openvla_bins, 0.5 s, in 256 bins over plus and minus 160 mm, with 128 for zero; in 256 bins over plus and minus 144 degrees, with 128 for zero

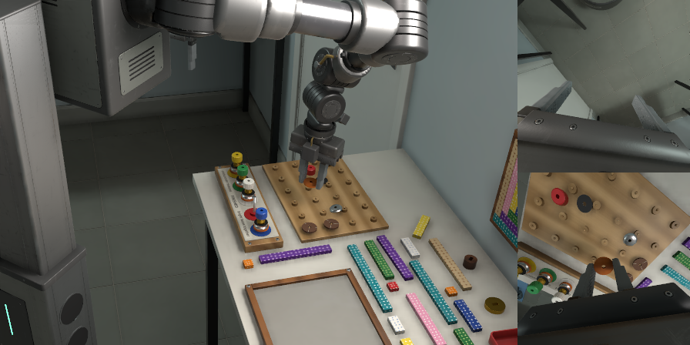R 119 17 1613, -8 80 59, 87 34 -35, 32. L -231 -302 1904, -4 82 57, -88 -30 37, 110. Camera 1010, 3 -82 -57

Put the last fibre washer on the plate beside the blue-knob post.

49 141 96 129 127 130 0 128 128 128 128 128 128 255
